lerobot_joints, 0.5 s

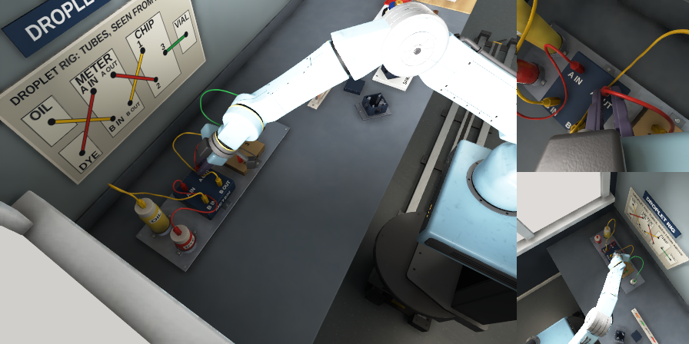R joints -16 55 21 72 -2 17 -32, 715 383 916, 45 51 -73, 74 -67 -1, 11. Torso joints 495. Camera 351 620 1545, 32 -41 -85, -84 -54 -6
{"j1.pos": -15.7, "j2.pos": 55.3, "j3.pos": 21.1, "j4.pos": 72.2, "j5.pos": -2.1, "j6.pos": 17.1, "j7.pos": -32.1, "grip.pos": 15, "t1.pos": 494.8}

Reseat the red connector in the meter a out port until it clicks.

{"j1.pos": -15.5, "j2.pos": 52.9, "j3.pos": 21.5, "j4.pos": 72.3, "j5.pos": -2.2, "j6.pos": 18.3, "j7.pos": -32.1, "grip.pos": 0, "t1.pos": 495.6}
